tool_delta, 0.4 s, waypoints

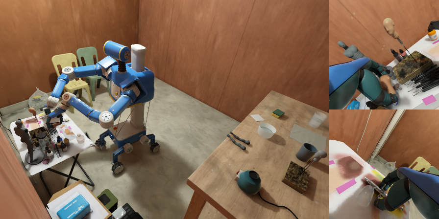R -883 1065 1232, -11 99 -5, -70 -4 71, 36, tips 15 21 124, 24 72 125, 6 72 126. L -690 947 999, -9 99 -12, 61 15 78, 60, tips 15 -9 124, 21 -83 126, 4 -85 125. Base. Camera 1085, 7 59 81, 99 -11 0

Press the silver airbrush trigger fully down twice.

R499500503501500500501t500500500i498499499m502503501 L496518495499500500485t501483499i499511499m501506499 B500500500
